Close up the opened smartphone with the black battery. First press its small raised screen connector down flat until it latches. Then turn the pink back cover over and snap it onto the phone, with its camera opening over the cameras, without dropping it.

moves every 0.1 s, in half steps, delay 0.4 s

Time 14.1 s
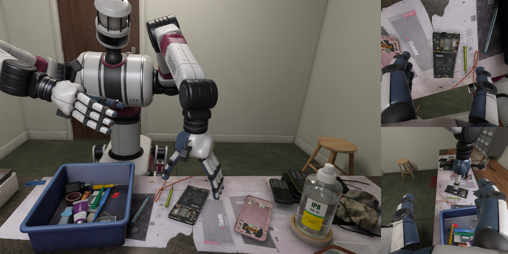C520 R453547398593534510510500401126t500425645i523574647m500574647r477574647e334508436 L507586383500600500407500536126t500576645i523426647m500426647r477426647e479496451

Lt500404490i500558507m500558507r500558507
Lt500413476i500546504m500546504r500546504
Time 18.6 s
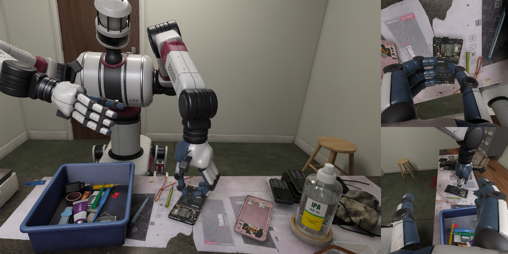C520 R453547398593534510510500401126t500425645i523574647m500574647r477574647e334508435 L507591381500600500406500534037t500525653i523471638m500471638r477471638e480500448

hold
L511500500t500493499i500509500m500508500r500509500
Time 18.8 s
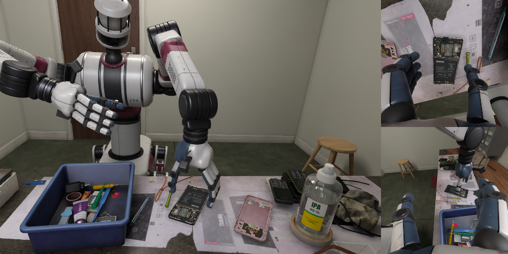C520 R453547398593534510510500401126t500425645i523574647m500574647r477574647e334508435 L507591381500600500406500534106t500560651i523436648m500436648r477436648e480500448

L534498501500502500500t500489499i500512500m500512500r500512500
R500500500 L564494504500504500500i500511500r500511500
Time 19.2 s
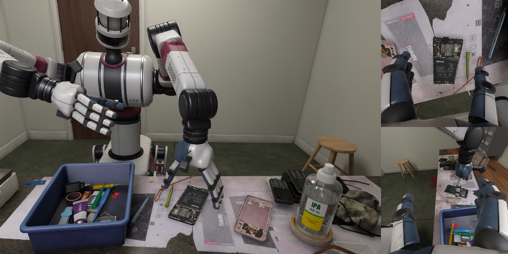C520 R453547398593534510510500401126t500425645i523574647m500574647r477574647e334508435 L507591381500600500406500534126t500575646i523426647m500426647r477426647e480500448

L616492507499506499500t500493500i500504500m500504500r500504500
L612496505501506499500t500494500i500503500m500504500r500503500
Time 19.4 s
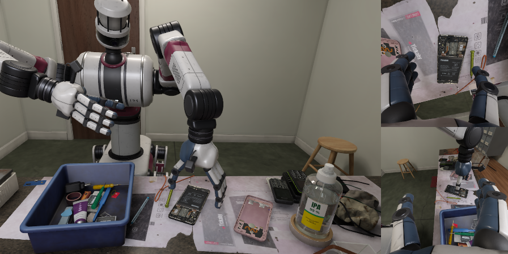C520 R453547398593534510510500401126t500425645i523574647m500574647r477574647e334508435 L512591381500600500406500535113t500566646i523436647m500436647r477436647e482500448

L606500505501504499500t500496502i500505501m500505501r500505501
L590510506499504499500t500501500i500502500m500502500r500502500
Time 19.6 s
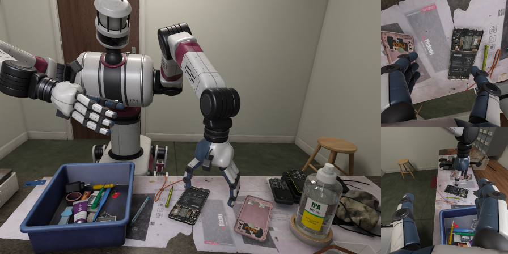C520 R453547398594534510510500401126t500425645i523574647m500574647r477574647e334508435 L522590382500600500407500536104t500563645i523442647m500441647r477442647e489501448

L566516504t500498499
L541516503t500488500i500506500m500506500r500506500
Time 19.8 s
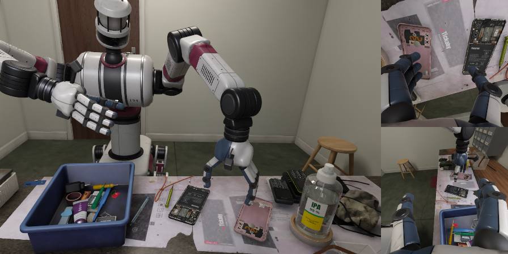C520 R453547398594534510510500401126t500425645i523574647m500574647r477574647e334508435 L535589382500600500408500539097t500559645i523444647m500444647r477444647e497503448

L517514501t500498499i500499500m500499500r500499500
L504508499t500493500i500504500m500504500r500504500
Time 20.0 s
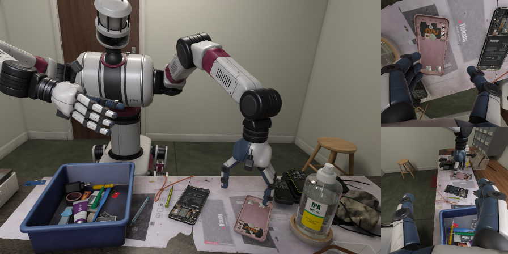C520 R453547398593534510510500401126t500425645i523574647m500574647r477574647e334508435 L546589383500600500408500540092t500557646i523447647m500447647r477447647e504507448

L499504499t500504499i500497500m500497500r500497500
hold
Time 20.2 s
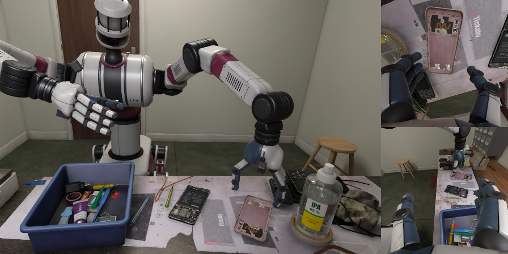C520 R453547398593534510510500401126t500425645i523574647m500574647r477574647e334508435 L552591383500600500409500541092t500556646i523447647m500447647r477447647e509510448

hold
L500500500
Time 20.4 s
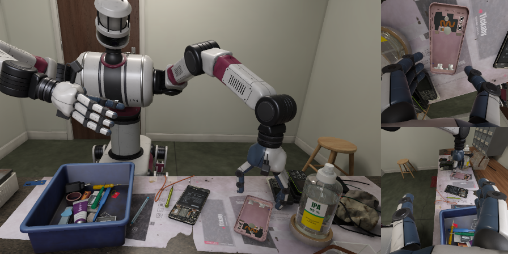C520 R453547398593534510510500401126t500425645i523574647m500574647r477574647e334508435 L553592383501600500409501541085t500552646i523449647m500449647r477449647e511512448

L500508500500502500500
L501522499
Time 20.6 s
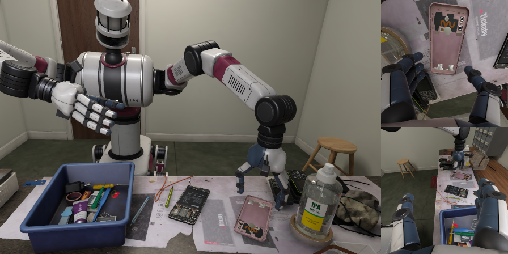C520 R453547398593534510510500401126t500425645i523574647m500574647r477574647e334508435 L553593383501600500409501541086t500552645i523449647m500449647r477449647e511512447

L501534499500502500500
L501536499500502500500
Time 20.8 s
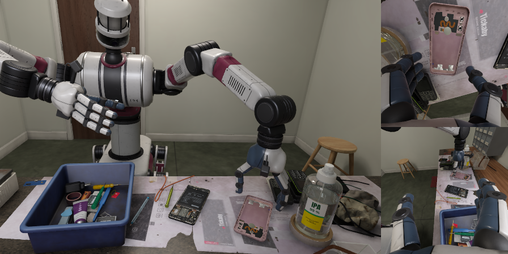C520 R453547398593534510510500401126t500425645i523574647m500574647r477574647e334508435 L553593383501600500409501541090t500555645i523447647m500447647r477447647e511512447

L500532500
L500524500
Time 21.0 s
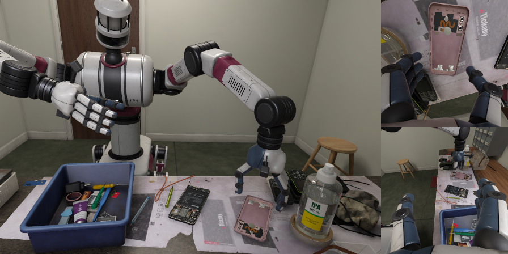C520 R453547398593534510510500401126t500425645i523574647m500574647r477574647e334508435 L553593383501600499409501541090t500555645i523447647m500447647r477447647e511512447

L500514500
L500508500
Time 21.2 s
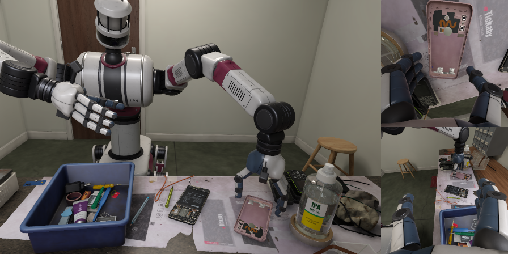C520 R453547398593534510510500401126t500425645i523574647m500574647r477574647e334508435 L553598383501600500409501542090t500555645i523447647m500447647r477447647e511514447

L500506500
hold
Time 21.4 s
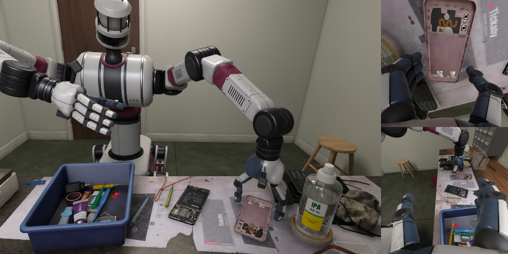C520 R453547398593534510510500401126t500425645i523574647m500574647r477574647e334508435 L553600383501600500409501542090t500555645i523447647m500447647r477447647e512516446

hold
Lt500492500i500504500m500504500r500504500
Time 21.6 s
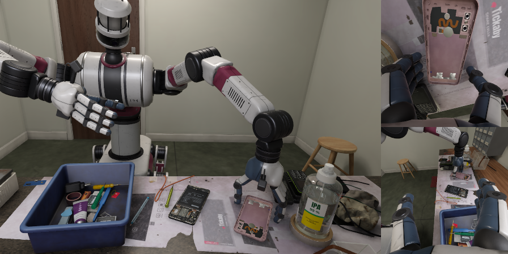C520 R453547398593534510510500401126t500425645i523574647m500574647r477574647e334508435 L553602383501600500409501542090t500555645i523447647m500447647r477447647e512517446

hold
Lt500493500r500504500
Lt500496500i500505500m500505500r500505500
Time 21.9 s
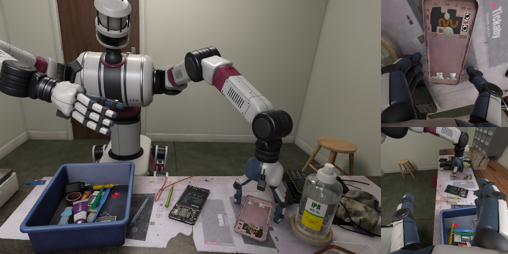C520 R453547398594534510510500401126t500425645i523574647m500574647r477574647e334508435 L553602383501600499409501542090t500555645i523447647m500447647r477447647e512517446

hold
Lt500502500i500505500m500505500r500505500
Li500505500m500505500r500505500
Li500505500m500505500r500505500
Li500505500m500505500r500505500
Li500505500m500505500r500505500
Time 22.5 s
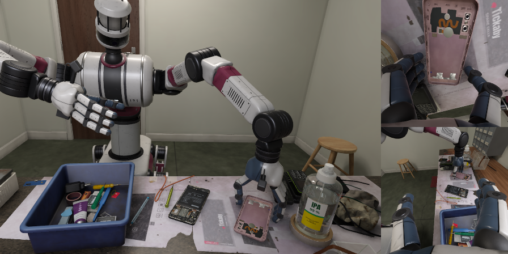C520 R453547398593534510510500401126t500425645i523574647m500574647r477574647e334508435 L553602383501600499409501542081t500551645i523453647m500452647r477452647e512517446

Li500505500m500505500r500505500
Li500505500m500505500r500505500
Li500505500m500505500r500505500
Li500505500m500505500r500505500
Li500505500m500505500r500505500
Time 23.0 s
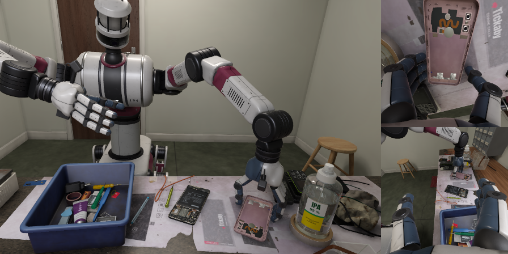C520 R453547398593534510510500401126t500425645i523574647m500574647r477574647e334508435 L553602383501600499409502542079t500552645i523456646m500455646r477455646e512517446

Li500505500m500505500r500505500
Li500505500m500505500r500505500
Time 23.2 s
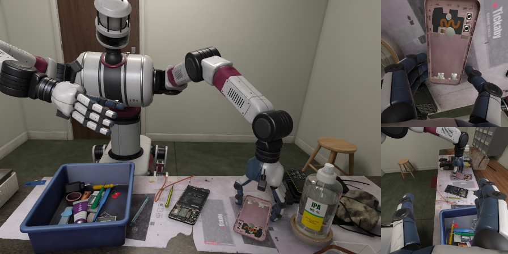C520 R453547398593534510510500401126t500425645i523574647m500574647r477574647e334508435 L554602383501600499409502542077t500552645i523458646m500458646r477458646e512517446

Li500505500m500505500r500505500
Lt500493500i500501500m500501500r500501500
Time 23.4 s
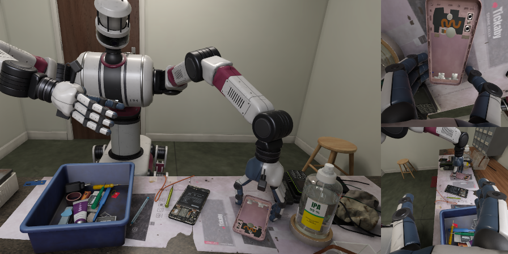C520 R453547398593534510510500401126t500425645i523574647m500574647r477574647e334508435 L554602383502600499409502542076t500553645i523459646m500459646r477459646e512517446

Lt500490501i500501500m500501500r500501500
hold
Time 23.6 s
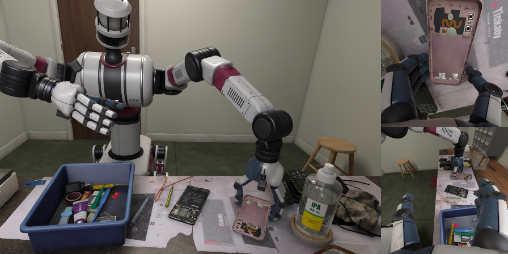C520 R453547398593534510510500401126t500425645i523574647m500574647r477574647e334508435 L554602383502600499409502542075t500553644i523461646m500461646r477461646e512517446

Li500503500m500503500r500503500
Li500504500
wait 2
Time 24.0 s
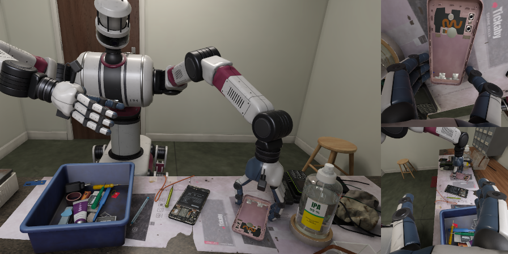C520 R453547398594534510510500401126t500425645i523574647m500574647r477574647e334508435 L553602383502600499409502542073t500552645i523461646m500461646r477461646e512517446

Rt500508500i500492500m500492500r500492500 L501502501
Rt500512500i500488500m500488500r500488500 L501498501
Rt500511500i500489500m500489500r500489500 L500486500
Rt500509499i500490499m500490499r500490499 L497470500500502500500
Rt500507499i500496499m500496499r500496499 L487452504499508501500
Rt500506500i500496500m500496500r500496500 L473440509498514504500
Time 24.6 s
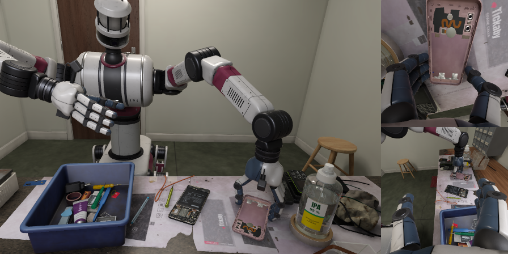C520 R453547398593534510510500401126t500426645i523572647m500572647r477572647e334508435 L553602383501600499409501542073t500551645i523461647m500461646r477461646e512517446

Rt500499500 L458430514496522507500
Rt500510502i500491501m500491501r500491501 L446426518494530511500
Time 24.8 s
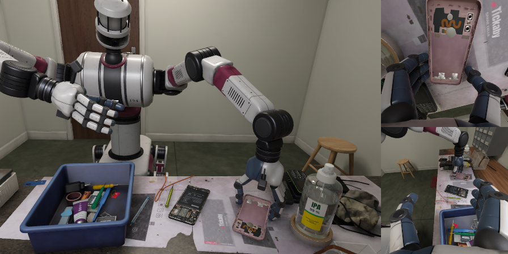C520 R453547398593534510510500401110t500435646i523563647m500563647r477563647e334508435 L553601383501600500409501542073t500551645i523461647m500461647r477461647e512516446

Rt500502500i500498500m500498500r500498500 L440426521494534511500
Rt500504500i500498500m500498500r500498500 L440432521494536511500e475440535
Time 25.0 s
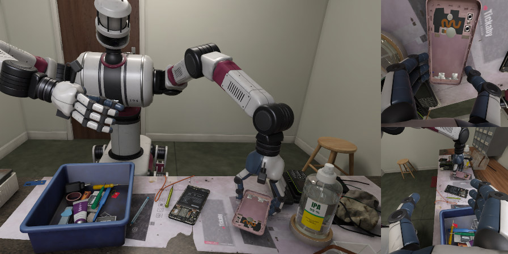C520 R453547398593534510510500401101t500439645i523558647m500558647r477558647e334508435 L552596383501600499410501544073t500551645i523461647m500461647r477461647e511512447

Rt500515499i500493500m500493500r500493500 L439448519493544512500e442458514
R506504497t500501500i500499500m500499500r500499500 L437462521491550517500e420478493
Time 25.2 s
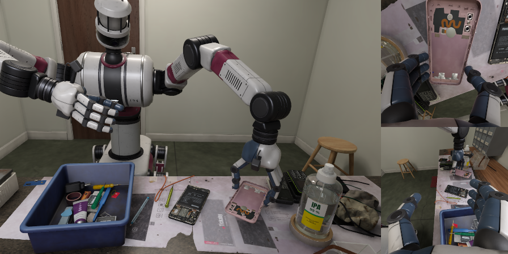C520 R453547398593534510510500401099t500441645i523557647m500557647r477557647e334508435 L548589384498600497414500551073t500551645i523461647m500461647r477461647e509505450

R533512491t500497499i500503500m500503500r500503500 L437468518490554518500e420490490
R568526485 L439474519488556517500e434496491
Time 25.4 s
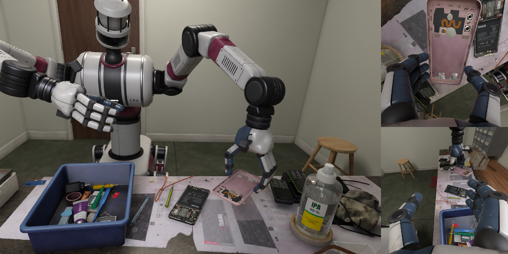C520 R453547398594534510510500401091t500444646i523553647m500553647r477553647e334508435 L542581387494600495421498562073t500551645i523461647m500461647r477461647e507497455

R597540478 L440480518490554518500e445500494
R608544475500500500500 L441480516490552518500e455504493
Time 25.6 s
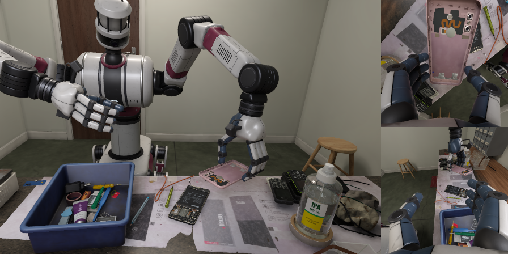C520 R453547398593534510510500401088t500446646i523552647m500552647r477552647e334508435 L535575389489599494432497573073t500551645i523461647m500461647r477461647e502492457

R604538488500500500500 L453482514491542514500e469504493
R592534499 L469488510495530510500e482502498
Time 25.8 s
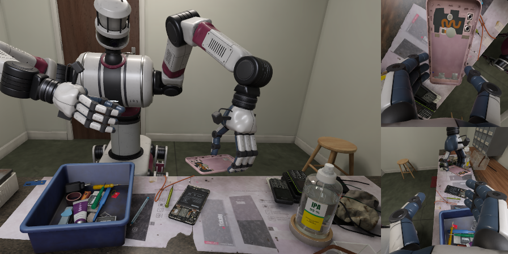C520 R454547398594534510510500401083t500450646i523550647m500550647r477550647e336509434 L530572391483598493443497582073t500551645i523461647m500461647r477461647e493490456

R582530506 L483494505e493502498
R578530507 L494500503500504503500e494504497
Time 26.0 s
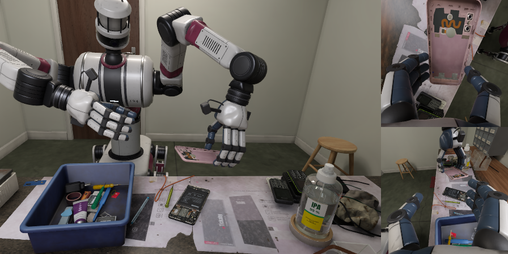C520 R465552395593534510511500401093t500444645i523555647m500555647r477555647e346512430 L521569393474596492466498594073t500551645i523461647m500461647r477461647e487490456

R569526507 L500502500e503502497
R556520508
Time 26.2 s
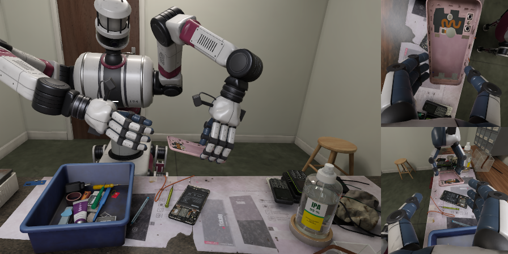C520 R477556394593535511512500401094t500444645i523555647m500555647r477555647e357516427 L516566395468595493482501598073t500551645i523461647m500461647r477461647e483490455

R532512505
hold
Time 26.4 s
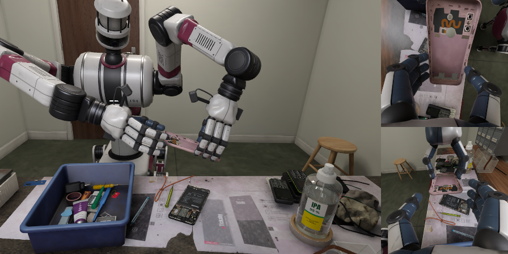C520 R483559394593535511512500401094t500444645i523555647m500555647r477555647e365519426 L514565395466594494488502599073t500551645i523461647m500461647r477461647e482490455

hold
hold
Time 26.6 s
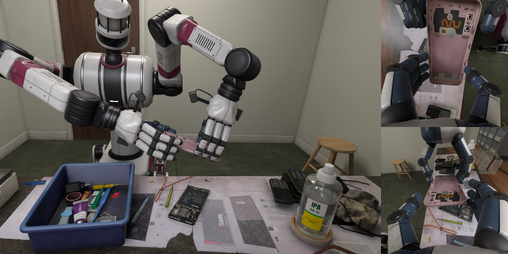C520 R493562395593535511511501401094t500443645i523555647m500555647r477555647e372521426 L513566395466594495489502599073t500551645i523461647m500461647r477461647e481490455

Rt500506500i500497500m500497500r500497500
Rt500514500i500489500m500489500r500489500
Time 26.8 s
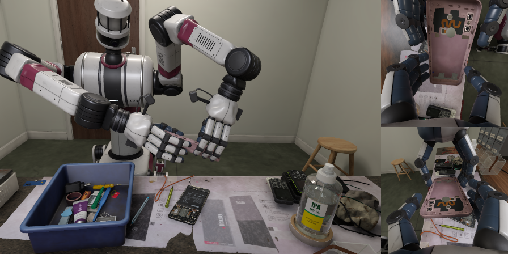C520 R497564396593535511511500401094t500443645i523555647m500555647r477555647e375523426 L514565396465594495489502599073t500551645i523461647m500461647r477461647e482490455

Rt500513500
Ri500489500m500489500r500489500
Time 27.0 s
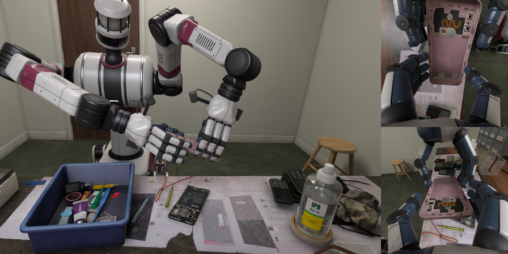C520 R497564395593534510511500401094t500443645i523555647m500555647r477555647e375523426 L513566395465594495489501599073t500551645i523461647m500461647r477461647e482490455

Ri500490500m500501500r500490500
Rt500495501i500500499m500499500r500500499
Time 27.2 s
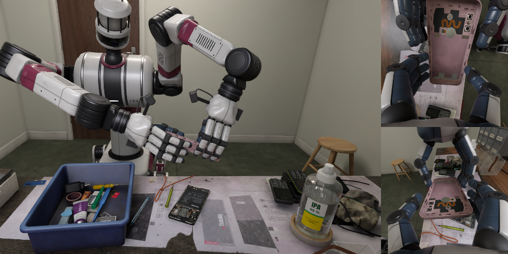C520 R497564395593534510511500401090t500446645i523554647m500554647r477554647e375523426 L514566395465594495489502599073t500551645i523461647m500461647r477461647e482490455

Rt500502501i500499500m500495500r500499500
Rt500510500i500497500m500491500r500497500
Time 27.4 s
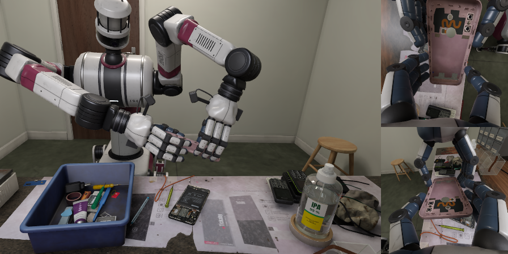C520 R497564395593534510511500401075t500454645i523546647m500547647r477546647e375523426 L514566395465594495489501599073t500551645i523461647m500461647r477461647e482490455

Rt500513499i500495500m500490500r500495500
Rt500517498i500490499m500486499r500490499
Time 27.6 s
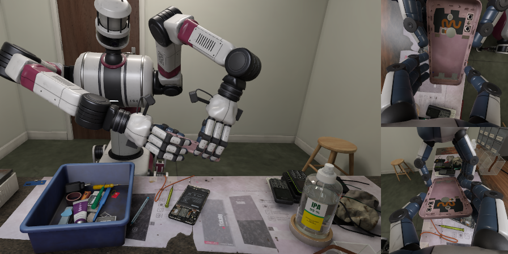C520 R497564395593534510511500401075t500454645i523540647m500547647r477540647e375523426 L514566395465594495489501599073t500551645i523461647m500461647r477461647e482490455

Rt500516497i500491498m500483498r500491498
Rt500516497i500492499m500481498r500492499
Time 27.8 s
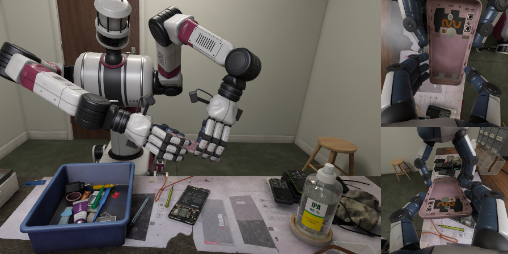C520 R497564395593534510511500401075t500453646i523542647m500546647r477542647e375523426 L514566395465594495489501599073t500551645i523461647m500461647r477461647e482490455

Rt500517497i500494499m500478498r500494499
Lt500495500i500503500m500503500r500503500
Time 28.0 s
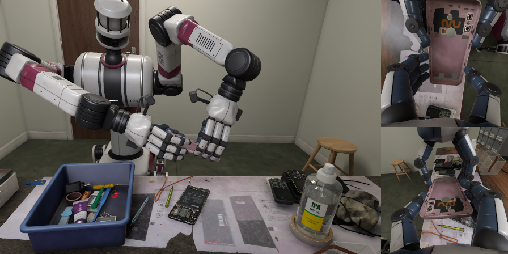C520 R497564395593534510511500401073t500456646i523539647m500546647r477539647e375523426 L513566395465594495489502599073t500551645i523461647m500461647r477461647e482490455

Rt500515498 Lt500498500i500501500m500501500r500501500
Rt500514498m500481498 Lt500501500i500499500m500499500r500499500
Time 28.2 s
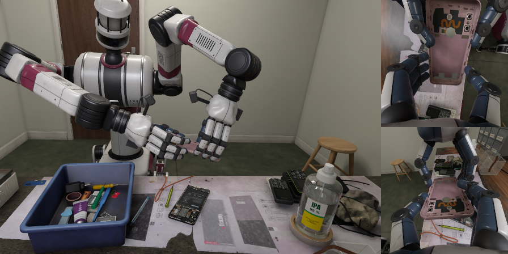C520 R497564396593534510511500401072t500458645i523532645m500547647r477532645e375523426 L514566395465594495488501599073t500551645i523461647m500461647r477461647e482490455

Rt500512499i500501501r500501501 Lt500502500i500498500m500498500r500498500
Rt500511499i500502501m500482499r500502501 Lt500504500i500497500m500497500r500497500
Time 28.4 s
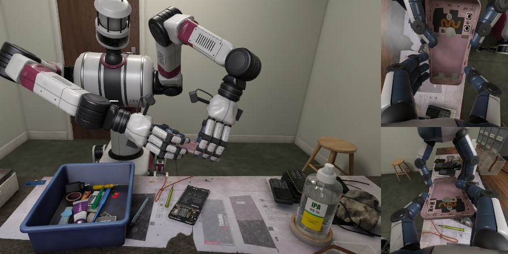C520 R497564396593534510511500401072t500458645i523529645m500547647r477529645e375523426 L513566395465594495488501599073t500551645i523460647m500461647r477461647e482490455

Rt500509499m500483499 Lt500505500i500496500m500496500r500496500
Ri500502500r500502500 Lt500508500i500488500m500487500r500487500
Rt500508499 Lt500504500
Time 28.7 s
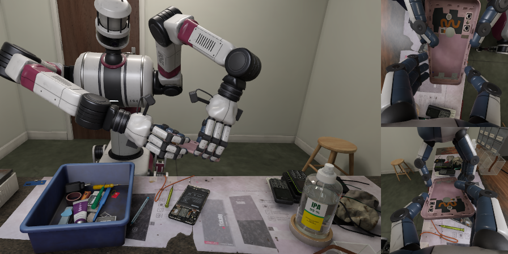C520 R497564396593534510511500401072t500458645i523527645m500548647r477527645e375523426 L513566395465594495488501599075t500552645i523459647m500459647r477460647e482490455

Rt500509499m500481499 Lt500501500
Rt500512499i500499500m500480498r500499500 Lt500498500
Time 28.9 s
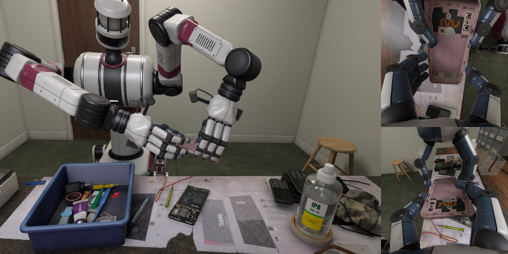C520 R497564395593534510511500401072t500458645i523529646m500548647r477529646e375523426 L514566395465594495489501599078t500553645i523458647m500458647r477458647e482490455

Rt500514498i500497500m500479498r500497500
Rt500516498m500478498
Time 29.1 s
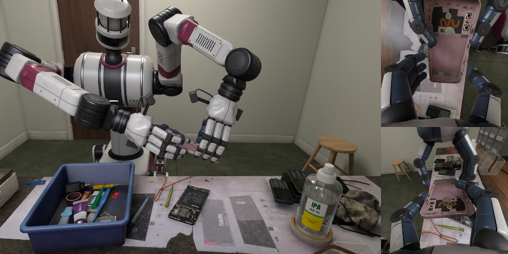C520 R497564395593534510511500401072t500458645i523530646m500548647r477530646e375523426 L514566395465594495489501599088t500557645i523452647m500451647r477452647e482490455

R500500500496498498500i500497500r500497500
R500500500472490496500t500515499i500499500m500480499r500499500
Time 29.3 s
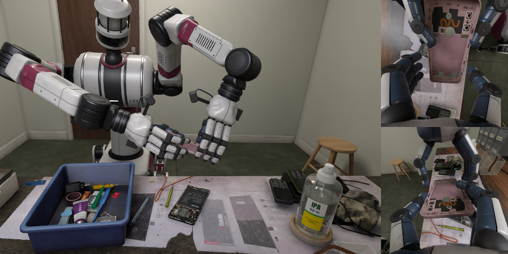C520 R497564395593534510511500401072t500457645i523530646m500547647r477530646e375523426 L514566395465594495489501599094t500558645i523447647m500446647r477447647e482490455

R500500500444480495500t500512499i500501500m500481499r500501500
R500500500418470492500t500510499i500502500m500482499r500502500
